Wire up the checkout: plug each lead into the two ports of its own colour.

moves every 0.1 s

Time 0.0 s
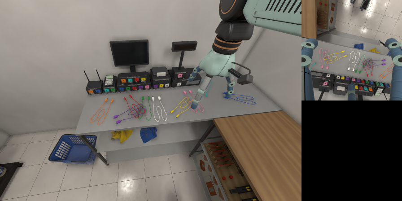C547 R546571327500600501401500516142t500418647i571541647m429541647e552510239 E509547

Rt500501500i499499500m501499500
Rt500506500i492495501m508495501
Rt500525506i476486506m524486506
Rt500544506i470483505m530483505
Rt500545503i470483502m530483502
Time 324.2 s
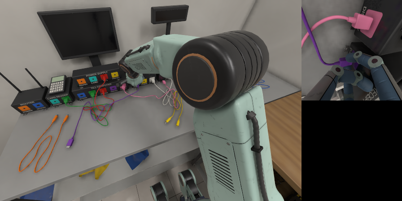C547 R476612391495583555495445583023t500528602i509490640m483499646e523527290 E479547

R500501500t500498495
R501501499t500499497
R501501498t500500501
R501500499501500500500t500501503i478507490m525496487
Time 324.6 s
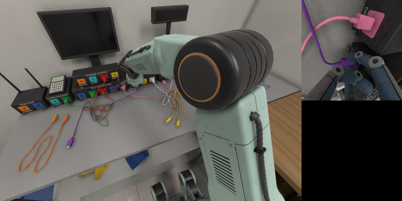C547 R476612390495583555495445583021t500527598i510492641m483501646e524526289 E479547

hold
hold
hold
R501500498t500500499
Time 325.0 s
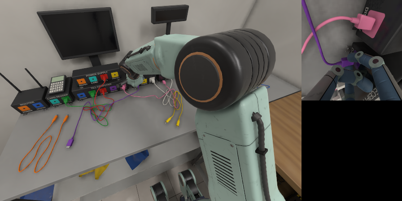C547 R476612389495583556495444583022t500528601i510493642m484502647e524526289 E479547

R502500496499499500500i486504495m515497493
R504501491497498500500i486503494m515496493
R506501487494498499500
R507503485491497498500t500499499
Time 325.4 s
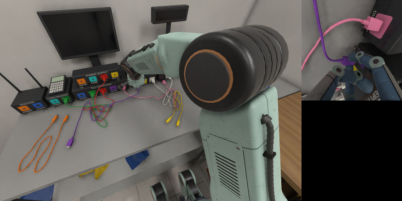C547 R478612385494586550492449586021t500528600i511494643m485502646e525524287 E479547

R507506486490496498500i484502493m513496494
R506508490491497498500
R505509494492498499500
R502507498495498499500
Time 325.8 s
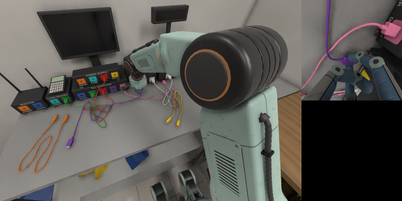C547 R480616381494592539487461591020t500527599i511495643m485502646e526525288 E479547

R500505500497499499500
hold
hold
hold
hold
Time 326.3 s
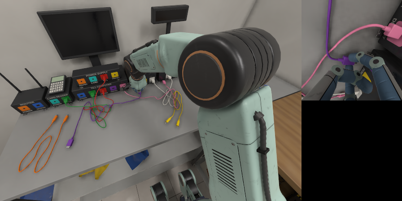C547 R480617381495593537487462592020t500527599i511495643m485502646e525526289 E479547

R501502500
R502503499
R501504499
R500504500
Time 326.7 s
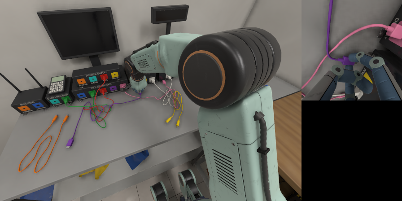C547 R481618381494593538487462592020t500527599i511495643m485502646e525526289 E479547

R500500500
hold
hold
hold
hold
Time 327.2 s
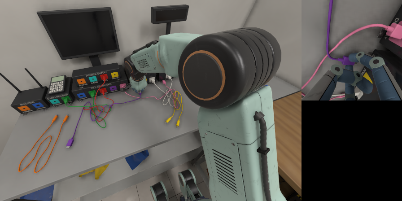C547 R481618381495593537487462592020t500527599i511496643m485502646e525526289 E479547

hold
hold
R500499500
hold
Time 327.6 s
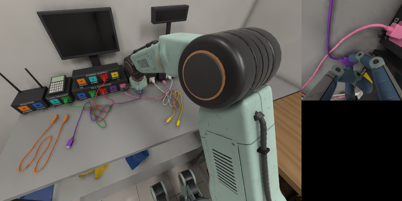C547 R481617380495593537487462592020t500527599i511496643m485502646e526526289 E479547

hold
hold
R500502500
R500503500
R500503500
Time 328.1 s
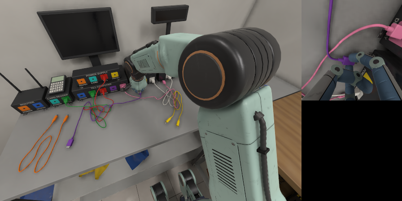C547 R481618381494593538487462592020t500527599i511496643m485502646e525526289 E479547

R500504500
R500505500
hold
R500505500
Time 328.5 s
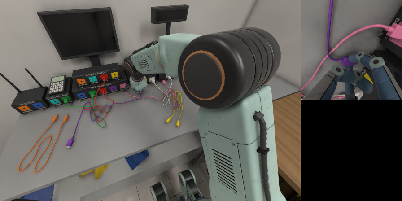C547 R480618381494592538487462591020t500527599i510496643m484502646e525526289 E479547

hold
hold
Rt500500499i503502500m497502500
hold
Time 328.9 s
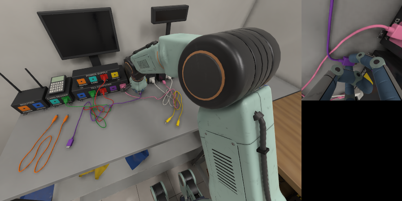C547 R481618380494593538487462592021t500527599i510497642m482503647e525526289 E479547

Ri504501500m497502500
Rt500500501i504501500m497503500
Ri504501500
Ri503502500
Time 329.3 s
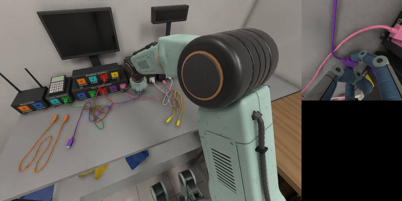C547 R481619380495593537487462592027t500527599i515498642m478506647e525526289 E479547

Rt500500498i504505501m501501500
Rt500500499i504508503m502502500
Rt500499499i503509504m503503500
Rt500500499i501507503
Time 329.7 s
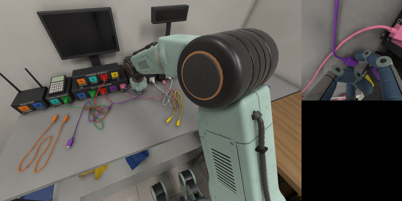C547 R481619380495593537487462592029t500527598i519507646m480509647e525526289 E479547

Rm502502500
Rt500501500i499503500
Rt500500501
Rt500501505i500501500
R500500499499501500500
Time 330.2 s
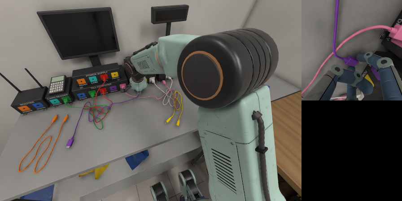C547 R481619380495593537487462592030t500527599i518510646m481510647e525526289 E479547

R500500497499504500500
R499500495498508500500
R498500493496511500500
R498500493496512500500
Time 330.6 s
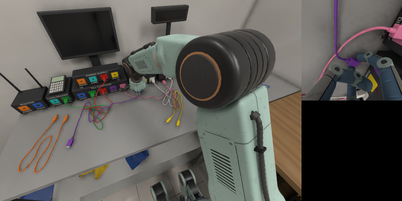C547 R480619378498594534497466594031t500528602i518510646m482510647e524526290 E479547

R498500494497511500500
R499500495498507500500
R499500497498504500500
hold
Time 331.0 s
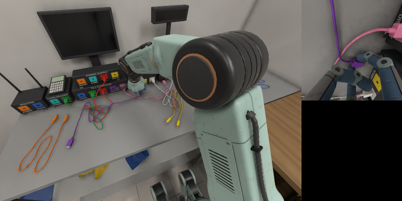C547 R480619376502595531508469595030t500528602i518510646m482510647e523527290 E479547

hold
hold
hold
Ri491495500m508496500
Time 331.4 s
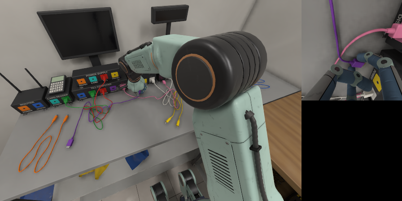C547 R480619376502595531508469595030t500528602i518510646m482510647e523527290 E479547

Ri480488491m521488490
Ri480488490m521489490
Ri475488483m525488483
Ri475494485m524494485
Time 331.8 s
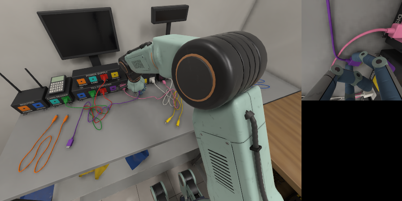C547 R480619376502595531508469595021t500528602i514500644m486500645e523527290 E479547

Ri476496486m524496486
Ri476498488m524498488
hold
hold
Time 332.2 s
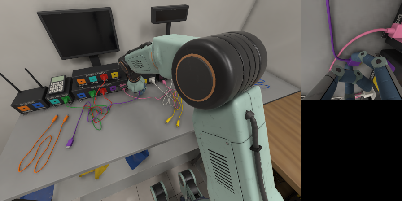C547 R480619376502595531508469595021t500528602i514500644m486500645e523527290 E479547

hold
R500493500
R501485499501499500500
R502479497503492500500
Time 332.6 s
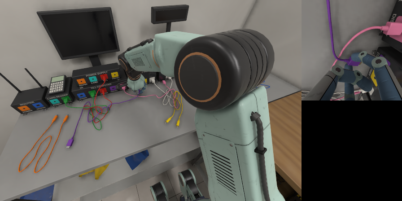C547 R480615376501595532506468595021t500528602i514500645m486500645e524526289 E479547

R504477495504484500500
R507485493505479500500
R508495494506478500500
R502504506505483501500
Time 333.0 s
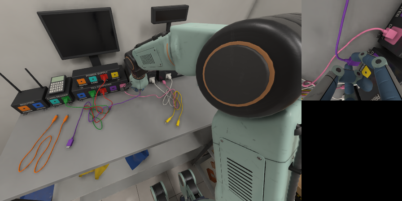C547 R482610374491592538478461589021t500528603i514500645m486500645e529520282 E479547

R495508518503489501500
R493509520501494500500
R496505514
R498502506
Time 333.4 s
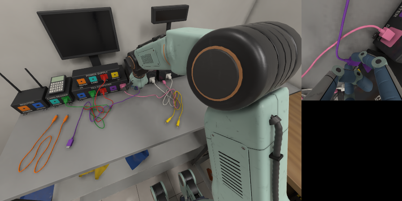C547 R480613381488591539472459587021t500528602i514500645m486500645e528523286 E479547

hold
hold
hold
R498498505501500500500
R496498509
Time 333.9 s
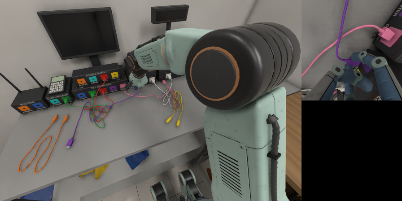C547 R480613381488591539472459587021t500528602i514500645m486500645e527524287 E479547

R496499509501500500500
R498499506
R499500505
R498500505
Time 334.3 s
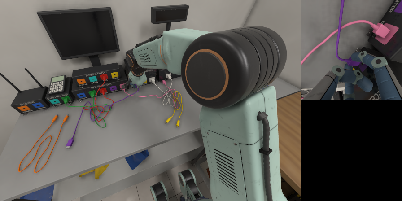C547 R478612385488591540472458586021t500528602i514500645m486500645e526525289 E479547

R498500504
R498500504
R499500504501500501500
R498500505502500501500
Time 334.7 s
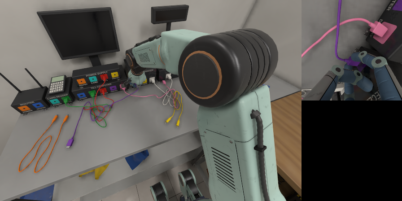C547 R478612387487591540472458586021t500528602i514499644m486499645e526526290 E479547

R498500505503500501500
R498501504503500501500
hold
hold
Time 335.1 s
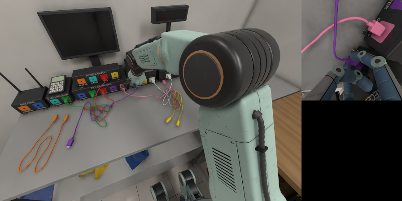C547 R477612387486589543473455585022t500528603i514497644m486497644e526526290 E479547

R500500503
hold
hold
R499501504502500500500
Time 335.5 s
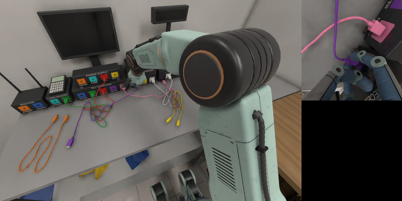C547 R477612388486589543473455585022t500528602i514497644m486497644e526526290 E479547

R499501505503500501500
R498500505503500501500
R497500505503500501500
R498499506503500501500
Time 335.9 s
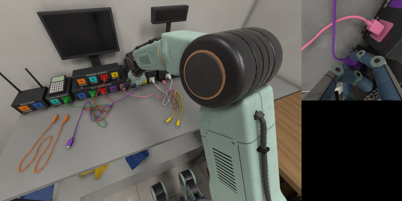C547 R477612388486587546473451583022t500528602i514495643m486494643e526526290 E479547

R500498506
R501500506502500501500
R501503506
R500505505
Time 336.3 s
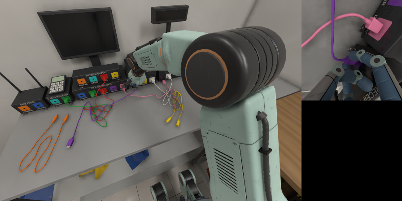C547 R477612389485586548474449582023t500528602i514493643m487494643e526525289 E479547

R498505505502500500500
R497502505
R496498505502500501500
R498497506502499501500
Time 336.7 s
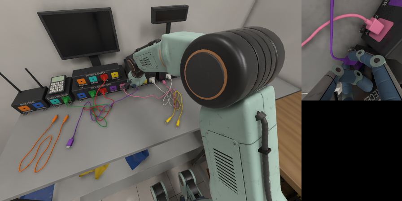C547 R476612389484585550474448581024t500528602i514493642m486493642e526525289 E479547

R499497506502499501500
R500500506
R500503507502500500500
R499504506
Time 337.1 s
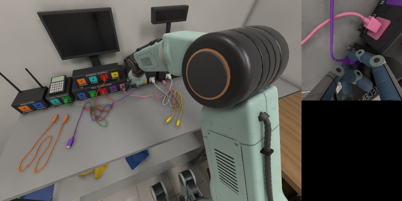C547 R477611390484584551474446580024t500528603i514492642m487492642e527525289 E479547

R498504505
R498502505
hold
hold
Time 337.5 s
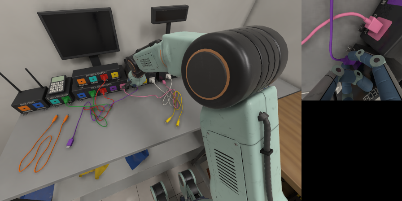C547 R477612390484584551474446580024t500528602i514492642m486492642e526525289 E479547

R498501505
hold
R498500505
R499499506
R500500506501500501500
R500503506
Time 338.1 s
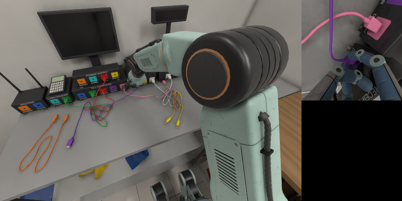C547 R477611390483584551474446580024t500528603i514492642m487492642e527525289 E479547

R499505506
R498506506
R497503506502500500500
R497499505
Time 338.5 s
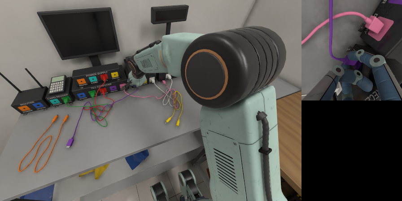C547 R476612390483584552474445580024t500528602i514492642m486492642e526525289 E479547

R498497504
R499497505501500501500
R500500505
R501502505
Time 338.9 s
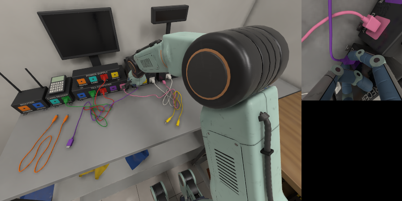C547 R476612391483583553475445579024t500528602i514492642m487492642e527525289 E479547

R500503505
R498502504
hold
hold
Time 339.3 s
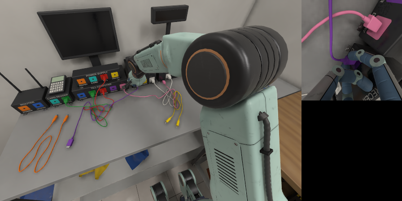C547 R476612391483583553475444579024t500528602i514492642m486493642e527525289 E479547

hold
R499501503
R500501501
R501501499
R501501498
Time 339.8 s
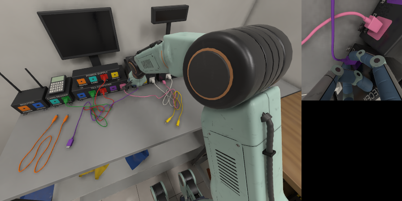C547 R477612390483583553475444579022t500528602i514495643m486495643e527525288 E479547

R501501498
R502500498
R501500498
hold
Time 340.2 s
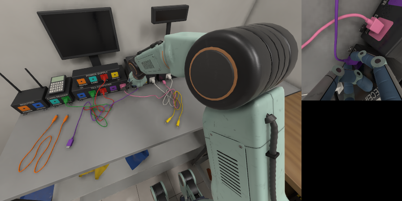C547 R477612389483583553475444579021t500528602i514498644m486498644e528524287 E479547

hold
hold
Ri511507498m488507498
Ri512507498
Ri512507498m488507498
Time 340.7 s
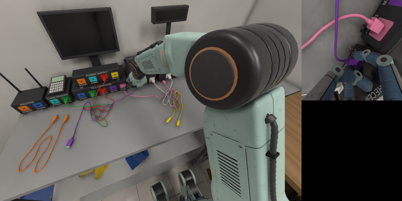C547 R477612389483583553475444579032t500528602i522503642m479503642e527524287 E479547

Ri513509500m488508500
Ri503507503m497506503
Ri497506504m502505504
Ri494503503m506503503
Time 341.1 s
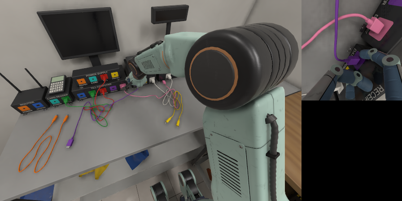C547 R477612389483583553475444579040t500528602i526511646m474511645e527524287 E479547

Ri494501502m505502502
hold
hold
Ri497501500m501500500
Ri498502500
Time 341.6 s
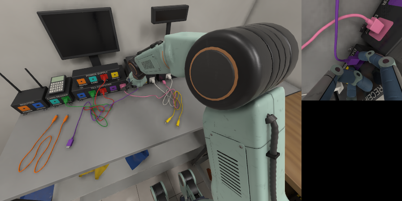C547 R477612389483583553475444579035t500528602i521511647m478512647e528524287 E479547

R500499500
R501494496500499500500i500502500
R502488490500496500500i501502500
R502482479499488499500i502500500
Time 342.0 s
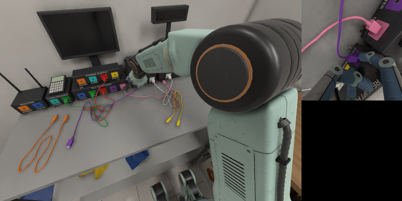C547 R478609385480583552471444578036t500528602i521513647m478512647e529522285 E479547

R501478469498479499500i501499500
R499479462497471499500
R496483462497468499500
R492486462497466498500
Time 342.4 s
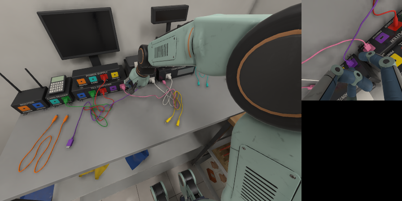C547 R476600369463585537440447560036t500528602i522512647m478512647e535516275 E479547

R489488462497465498500
R484490464497466498500
R478492466498466497500
R473494467498465497500
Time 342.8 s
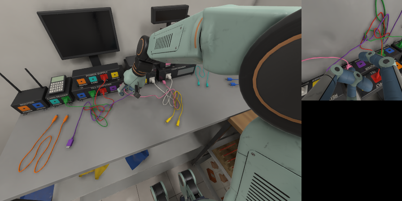C547 R468596353454588514416452524036t500528602i522512647m478512647e537515272 E479547

R471496469498466497500
R468497472499466497500
R466498474500466498500
R465500476500466498500
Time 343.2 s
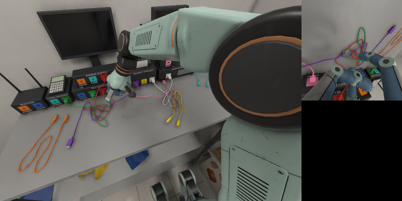C547 R454595340457590491413456479036t500528602i522512647m478512647e531518277 E479547

R465500477500466497500
R463500476500466497500
R463501476501467498500
R463501477501467499500
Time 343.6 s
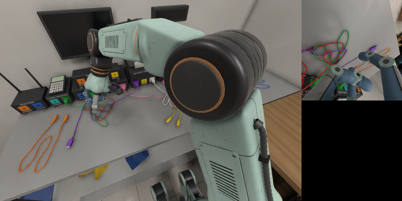C547 R439595329471592473432460438036t500528602i522512647m478512647e519525284 E479547

R464502476501467499500
R464504475502467499500
R465505474502467499500
R465507474502466499500
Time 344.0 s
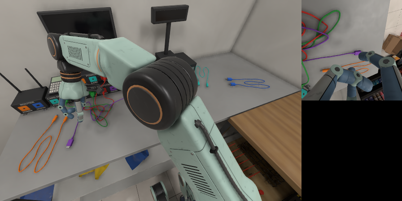C547 R425596319486593466465464414036t500528602i522512647m478512647e503537288 E479547

R467510474503467499500
R470514472503468500500
R474518473502469501500
R480522478502474501500
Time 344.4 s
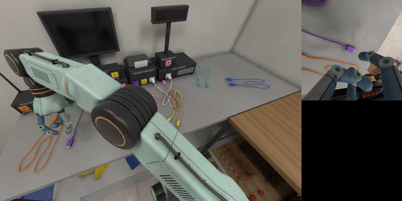C547 R413602308504595468510468406036t500528602i522512647m478512647e486551285 E479547

R486524484501481500500
R493518492501489500500
R497512497500495501500
R500505500500499501500
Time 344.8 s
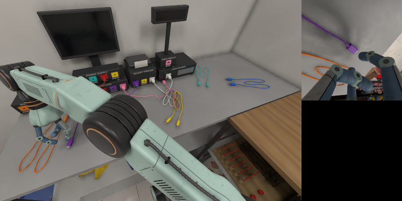C547 R409611304509595470528469409036t500528602i522512647m478512647e481556283 E479547

hold
hold
R500500500
R500501500
R501502501500502500500
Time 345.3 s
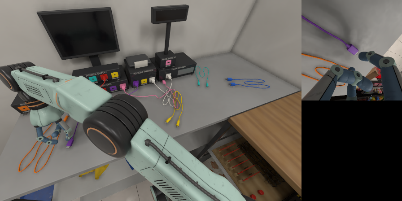C547 R409611304509595471528469409036t500528602i522512647m478512647e481555283 E479547

R502503502500505500500
R503504502500506500500
R503504502500505500500
R502505503500505500500
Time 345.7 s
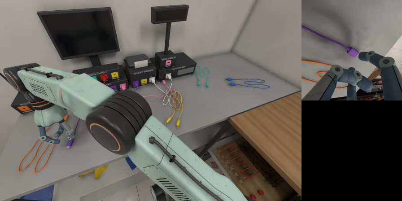C547 R410613305507595470521469407036t500528602i522512647m478512647e483553284 E479547

R502505503500506500500
R502505502500506500500
R503504502500506500500
R503504502500506500500
